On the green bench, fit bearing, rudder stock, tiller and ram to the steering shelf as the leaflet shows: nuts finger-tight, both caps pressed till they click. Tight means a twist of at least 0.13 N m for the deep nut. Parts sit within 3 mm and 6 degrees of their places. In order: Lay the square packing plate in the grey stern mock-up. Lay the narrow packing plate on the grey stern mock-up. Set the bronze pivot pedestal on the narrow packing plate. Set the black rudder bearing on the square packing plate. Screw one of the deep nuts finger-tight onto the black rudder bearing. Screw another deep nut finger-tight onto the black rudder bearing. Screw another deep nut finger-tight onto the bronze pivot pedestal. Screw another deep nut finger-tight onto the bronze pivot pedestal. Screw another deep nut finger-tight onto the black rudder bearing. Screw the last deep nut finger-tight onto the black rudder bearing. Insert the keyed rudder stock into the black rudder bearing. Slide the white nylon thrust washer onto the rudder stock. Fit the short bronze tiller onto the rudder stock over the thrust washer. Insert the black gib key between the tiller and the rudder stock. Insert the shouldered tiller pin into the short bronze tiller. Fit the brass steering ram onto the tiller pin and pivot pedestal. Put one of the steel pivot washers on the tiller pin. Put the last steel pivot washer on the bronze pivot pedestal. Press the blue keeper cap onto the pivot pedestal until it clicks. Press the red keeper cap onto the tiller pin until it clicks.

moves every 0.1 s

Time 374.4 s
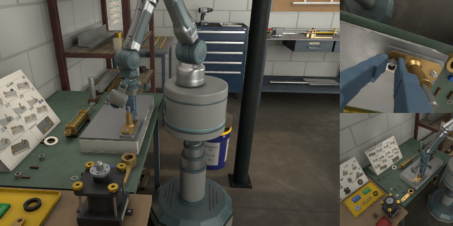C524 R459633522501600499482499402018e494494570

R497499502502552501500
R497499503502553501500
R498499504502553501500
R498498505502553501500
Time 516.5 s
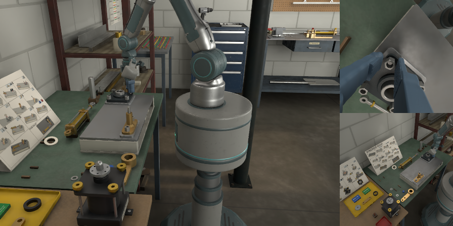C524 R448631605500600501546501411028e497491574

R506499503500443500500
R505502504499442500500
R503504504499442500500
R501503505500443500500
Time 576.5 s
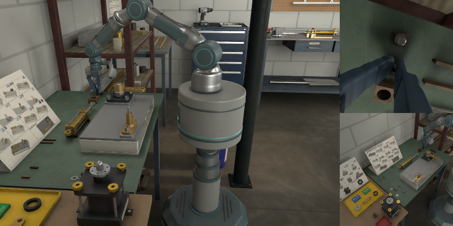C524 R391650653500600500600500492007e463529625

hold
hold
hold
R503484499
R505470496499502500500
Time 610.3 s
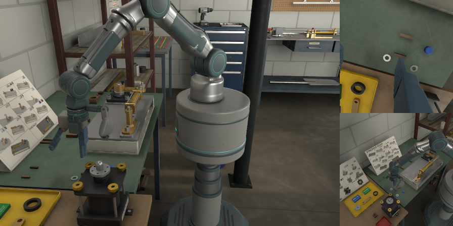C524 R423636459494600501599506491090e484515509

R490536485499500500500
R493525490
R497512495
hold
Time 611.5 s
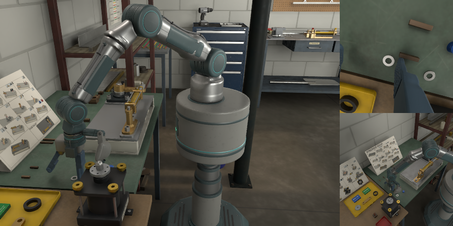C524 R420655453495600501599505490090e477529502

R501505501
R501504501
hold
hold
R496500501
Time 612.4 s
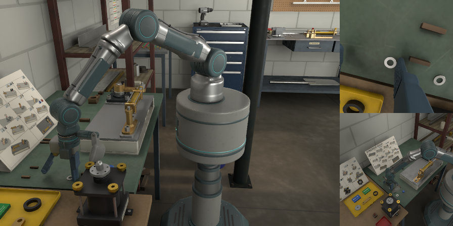C524 R414657453495600501599505490090e474534502

R478499502499506501500
R486499501500514501500
R493500499501523501500
R497500498500529501500
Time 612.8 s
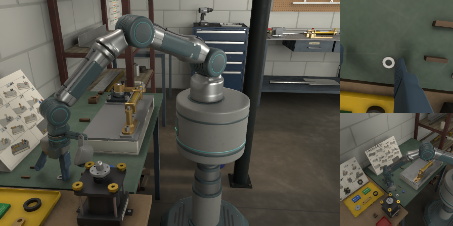C524 R407657454495600502595505469090e471538503

R498500497500531501500
R498500498500532501500
R497500498500532501500
R496500499500532501500
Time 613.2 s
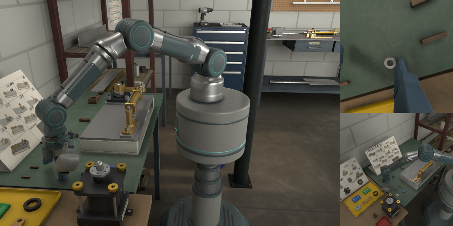C524 R406657452496600504570505428090e470541501

R496500499500533501500
R496500500500533501500
R496500501500532501500
R496500502500532501500
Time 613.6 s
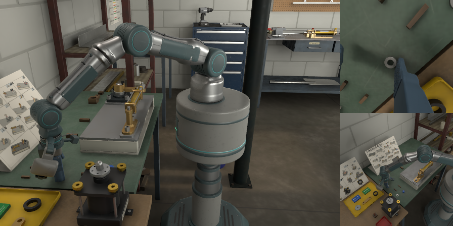C524 R404657452498600505527506404090e469545501

R496500504500532500500
R497500505500530500500
R499500506500526501500
R500500504500515501500
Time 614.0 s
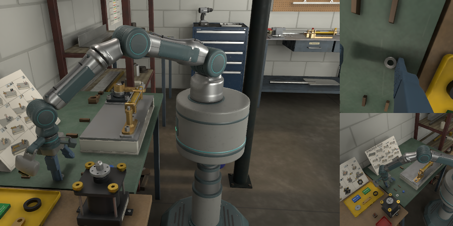C524 R402657453501600505482505402090e467547502

R500500502500507500500
R499500503500514500500
R499500506500525501500
R499500507501531501500
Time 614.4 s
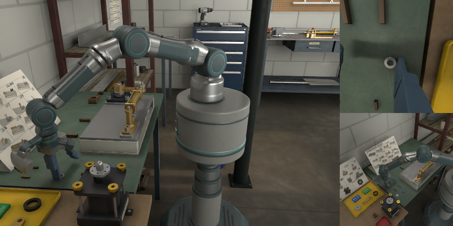C524 R401657454502600505464505407090e466547503

R499500507501532500500
R500500506500532500500
R501500507500532500500
R502500507501532500500
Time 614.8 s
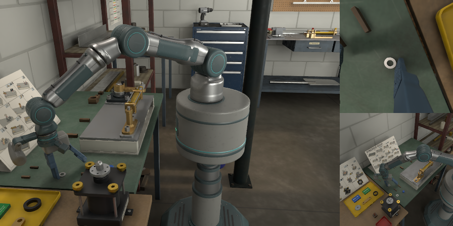C524 R401657457504600503421505439090e465546505

R502500506501532500500
R503500506500532501500
R504500507500532501500
R506500506500529500500
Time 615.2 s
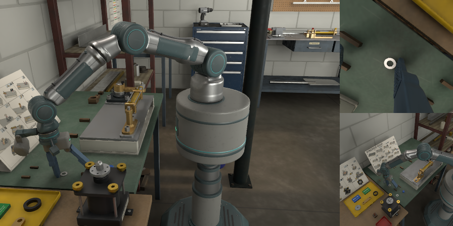C524 R401657458505600501403505478090e465544506

R509499504500524500500
R514499503501515499500
R517499501500506499500
R513499499500501500500
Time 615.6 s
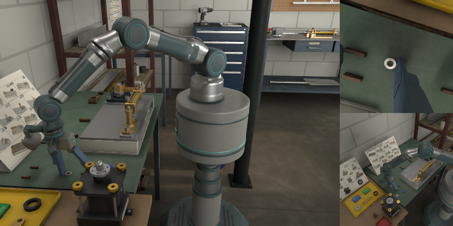C524 R406657460505600500401505509090e467539507

hold
hold
hold
R499499503500500500500
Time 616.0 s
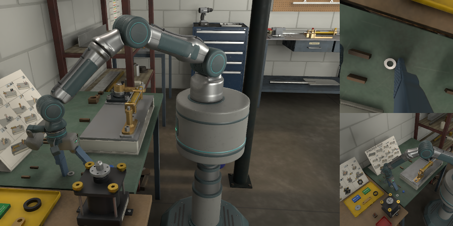C524 R407657460505600500401505509090e468539506

R498499505500502500500
R498499506500505500500
R500499504500509500500
R504499502500513500500
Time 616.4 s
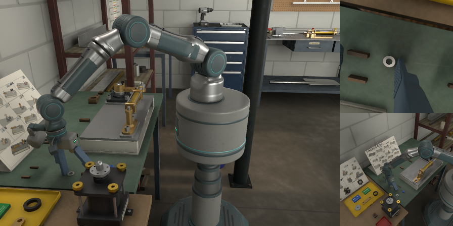C524 R407657461505600500402505519090e467538507

R508499501500512500500
R513499498500501500500
R517499496500490500500
R516499496500487500500
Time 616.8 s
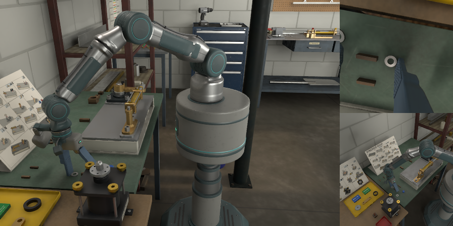C524 R412657460505600500402505517090e469535507

R511499497500489500500
R509499498500493500500
R508499499
R506499500
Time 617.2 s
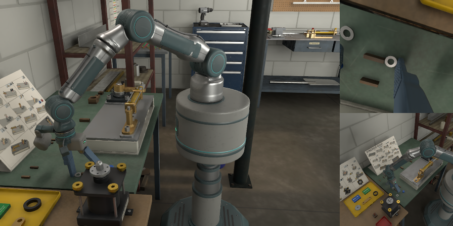C524 R414657459504600500400504509090e471534506

R505499501499500499500
hold
R505499501500500499500
hold
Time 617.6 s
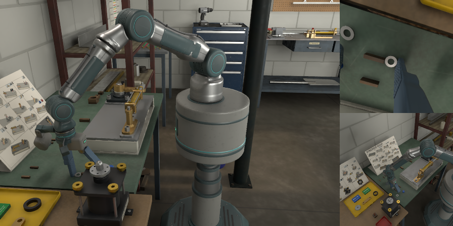C524 R414657459504600500400504508090e471533506

R504498501
R504497501
R504496501
R504495501
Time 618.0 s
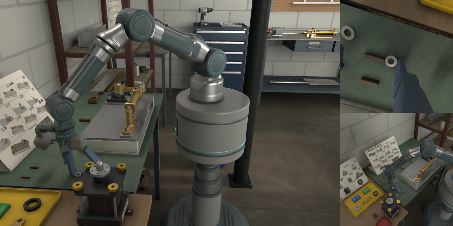C524 R414657459504600500400504508090e471533506

R504495501
R504495501
R505495501
R505495500
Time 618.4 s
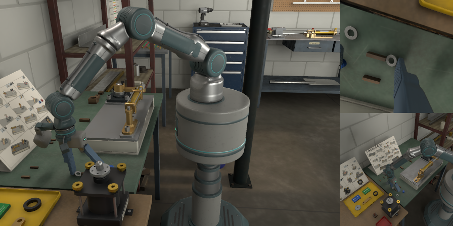C524 R415654459504600500400504508090e472532506

R506495500
R506496501
R506496501
R507497500
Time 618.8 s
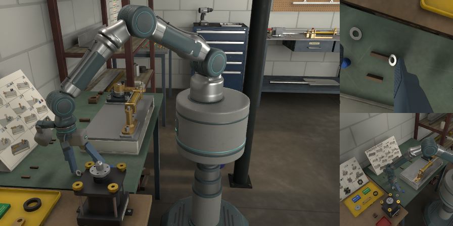C524 R416653459505600500400505508090e473530506

R508497500
R508498501
R508499501
R508499500
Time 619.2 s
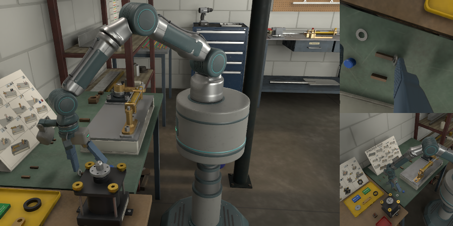C524 R418651459505600500400505508090e474528507

R507500500
R506500501
R504494501
R503489501500498500500
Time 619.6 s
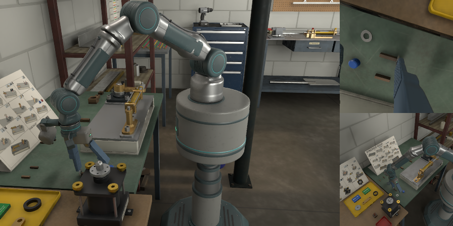C524 R420650459505600500400505508090e475527506

R501489500500490501500
R500494500500480503460
R500497499499470504460
R500496498498462505460
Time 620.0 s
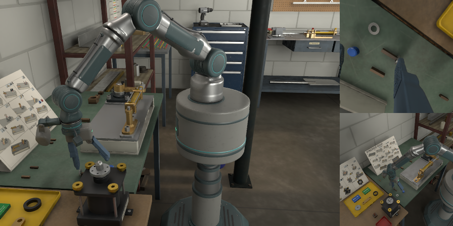C524 R420648458501600500404501473082e477525506

R500496497498459505500
R500496496497459504462
R501497496496459504500
R501497497495460504500
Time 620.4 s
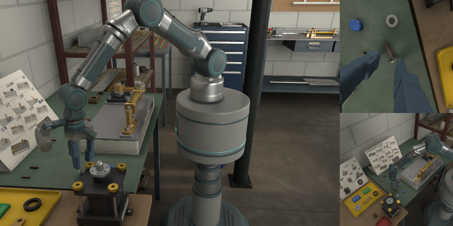C524 R420647456495600494439492421033e479522507

R501497497495460503500
R501497497495461501500
R501497497495469501500
R501497499496478500500
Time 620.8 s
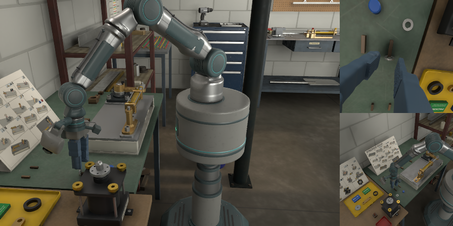C524 R420646455497599486485485402033e478520509

R502498500498488500500
hold
hold
hold
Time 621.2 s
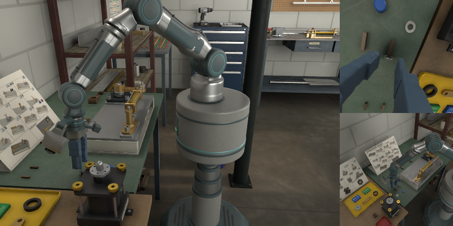C524 R420646454498599484492484402033e478520510

R500506500
R499513499500501499500
R500514499
R500511500
